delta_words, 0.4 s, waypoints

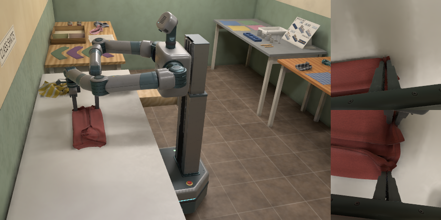R -419 1009 1825, -2 100 0, -27 0 96, 3. L -554 1008 1785, 1 100 1, -27 -1 96, 7. Base. Camera 1805, 2 49 87, 100 -4 0

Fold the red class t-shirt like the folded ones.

R right 4 up 35 near 15 tipleft 1 open 2 L right 3 up 33 near 16 tipright 1 close 1 B500500500
